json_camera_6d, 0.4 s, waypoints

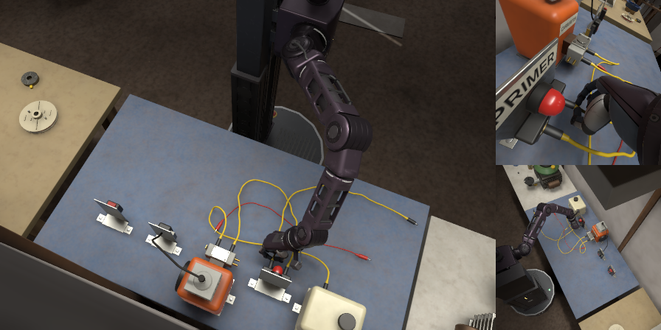R 73 272 1137, 2 71 71, -88 -32 35, 0, tips 13 32 90, 17 47 92, 5 38 53, -8 36 47, -19 35 43. Base. Camera 1197, 2 -42 -91
{"arm": {"position": [0.073, 0.272, 1.137], "rotation": [-0.472, 0.631, -0.616, -0.881, -0.320, 0.348], "gripper": 0.000, "thumb": [0.013, 0.032, 0.090], "index": [0.017, 0.047, 0.092], "middle": [0.005, 0.038, 0.053], "ring": [-0.008, 0.036, 0.047], "little": [-0.019, 0.035, 0.043]}, "base": [0.000, 0.000, 0.000]}

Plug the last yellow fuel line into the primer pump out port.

{"arm": {"position": [0.072, 0.282, 1.132], "rotation": [-0.469, 0.629, -0.620, -0.883, -0.315, 0.348], "gripper": 0.000, "thumb": [0.016, 0.045, 0.083], "index": [0.018, 0.035, 0.084], "middle": [0.005, 0.038, 0.053], "ring": [-0.008, 0.036, 0.047], "little": [-0.018, 0.034, 0.044]}, "base": [0.000, 0.000, 0.000]}
